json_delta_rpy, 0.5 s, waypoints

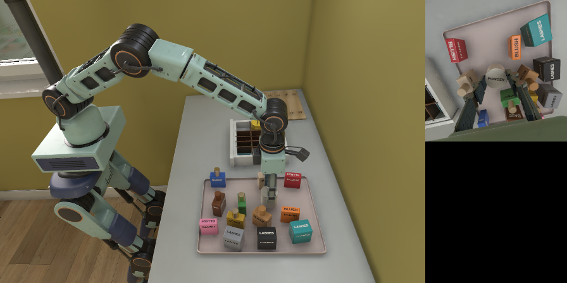R 631 -165 899, 0 0 -100, 0 -100 0, 51. Base. Camera 548 -723 1589, -10 75 -65, 99 4 -10

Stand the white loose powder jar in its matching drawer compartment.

{"arm": {"position": {"x": -9.1, "y": 42.1, "z": 86.3}, "rotation": {"roll": 0.1, "pitch": 0.2, "yaw": -0.1}, "grip": 0.34}, "base": {"forward": -0.1, "left": 0.0, "turn_left": 0.0}}
